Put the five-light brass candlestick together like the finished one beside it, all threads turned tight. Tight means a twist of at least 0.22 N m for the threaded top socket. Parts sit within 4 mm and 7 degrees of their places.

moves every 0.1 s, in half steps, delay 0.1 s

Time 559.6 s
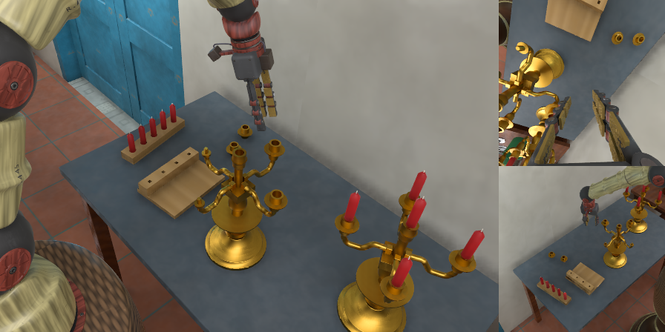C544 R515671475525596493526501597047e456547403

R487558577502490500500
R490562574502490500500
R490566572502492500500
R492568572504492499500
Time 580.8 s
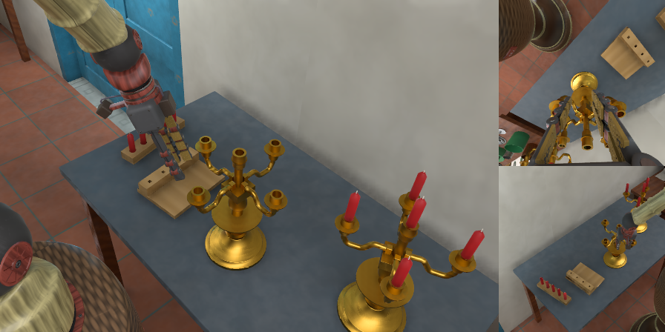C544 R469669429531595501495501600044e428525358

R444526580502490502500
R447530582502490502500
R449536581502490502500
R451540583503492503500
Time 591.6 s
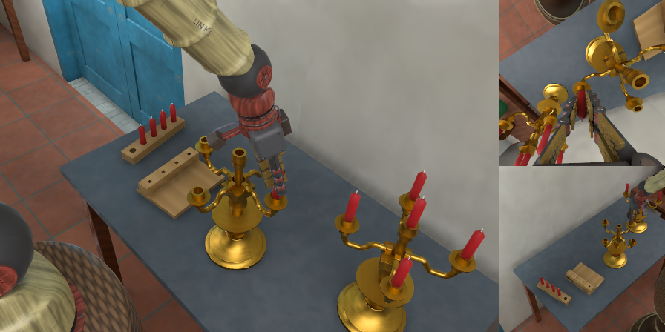C544 R521663409528596510467500595017e443525354

hold
hold
hold
hold
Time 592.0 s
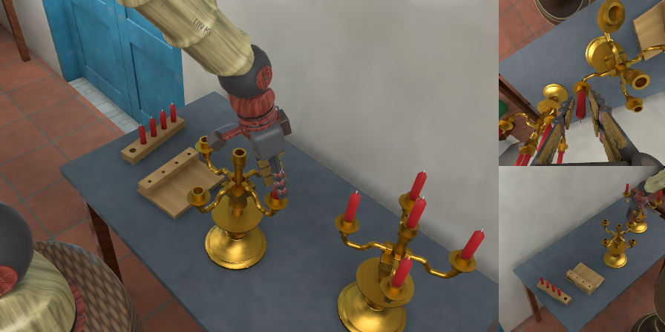C544 R521663409527596510467500595031e443525354

R500470498
R496442501500500500503
R481420506500496500500
R465414516500490500500
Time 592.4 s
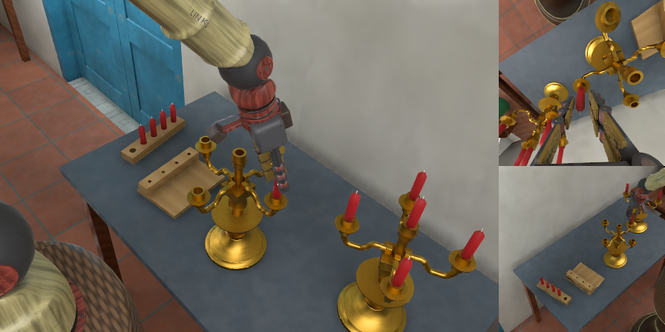C544 R521657409528596509467500595031e440523351

R448424534502486500500
R438448553500486500500
R438482571500488500500
R446512586500490500500
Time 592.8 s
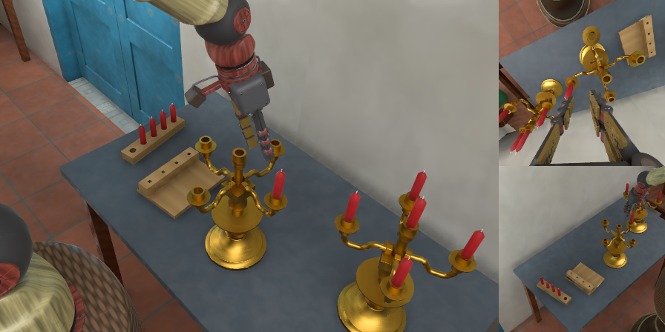C544 R509641419528595512458500591034e430519346

R450532589
R454540588502496502500
R455544584502496502500
R457546583502496500500
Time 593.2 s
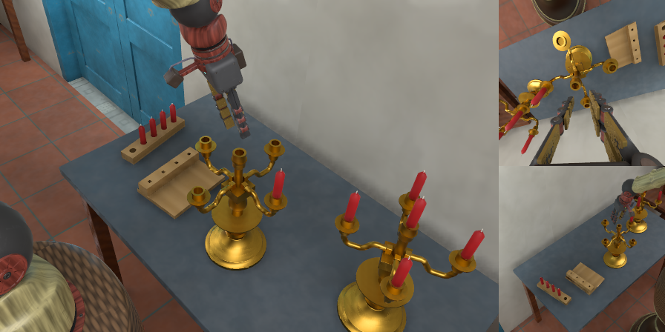C544 R498649438527595513455501589034e435522359

R458546585502496500500
R458548585502496502500
R460548585502496502500
R460548585502496502500
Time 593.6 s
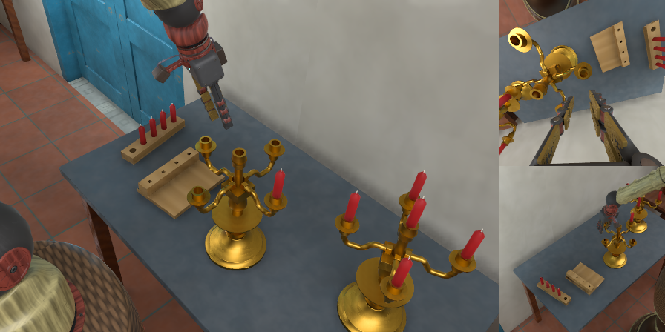C544 R490659458527595513453501588034e438529375

R460548585502496500500
R460548585502496500500
R458548585504496501500
R458548585504496501500
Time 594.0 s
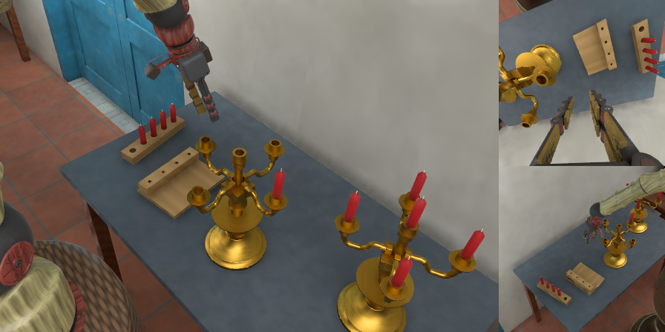C544 R481670477527595514451501587034e438538391

R460546585502496500500
R460546585502496500500
R458546585502494502500
R456546586502494502500
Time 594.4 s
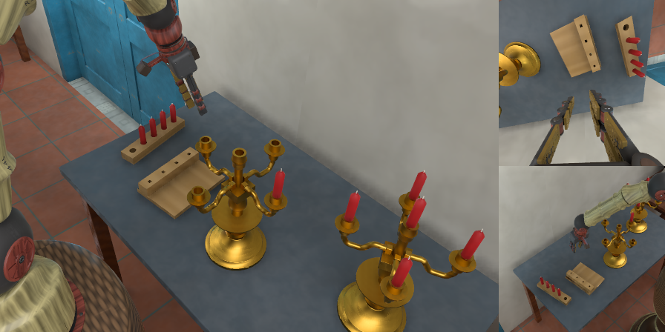C544 R472680496526595515448501586034e436550407

R458542587502494500500
R456542586502494500500
R456540588504492499500
R456542586504492501500
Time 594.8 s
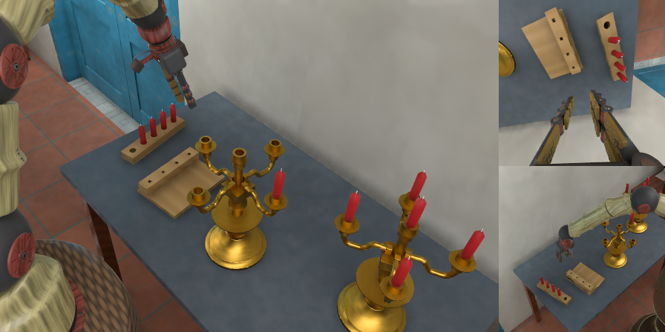C544 R463690516526595516445501583034e432564421

R456540586502492502500
R456540588502492500500
R457540583504492499500
R461542572504492499500
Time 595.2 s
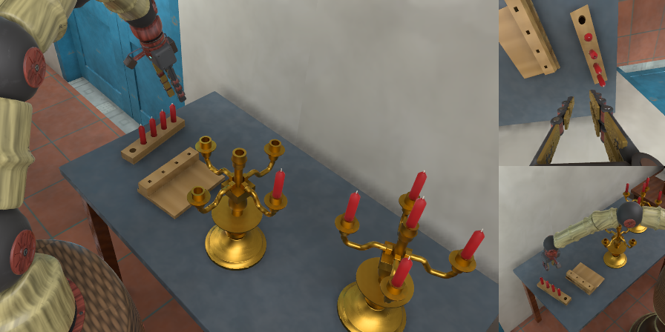C544 R455698533525595517441501581034e430576431

R474538547502494502500
R486532522502496502500
R497518505
R498508500
